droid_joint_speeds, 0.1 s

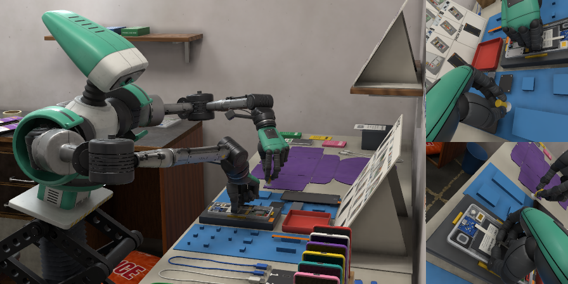R joints 114 37 -102 98 118 -52 -39, 513 -6 20, 0 -1 -100, 0 100 -1, 2, tips 17 34 106, 19 59 107, 6 43 74, -10 40 66, -22 39 59. L joints 95 60 -69 105 95 -65 -13, 561 164 74, 0 0 -100, -57 82 0, 4, tips 15 -36 125, 24 -55 126, 5 -56 125, -10 -43 56, -22 -42 51. Torso joints 129. Base. Camera 907 -1483 614, -29 92 -25, 96 29 -2

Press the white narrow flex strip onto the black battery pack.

[0.16, 0.01, 0.00, 0.01, 0.12, -0.08, 0.03, 0.92, 0.000, -0.020, 0.000, -0.008, 0.028, 0.005, 0.000, 0.000, 0.000, 0.000, 0.000, 0.000, 0.000, 0.000, 0.000, 0.00, 0.01, 0.01, 0.02, 0.00, 0.00, 0.01, 1.00, 0.000, 0.000, 0.000, 0.000, 0.000, 0.000, 0.000, 0.000, 0.000, 0.000, 0.000, 0.000, 0.000, 0.000, 0.000, -0.001, 0.000, 0.000, 0.00]
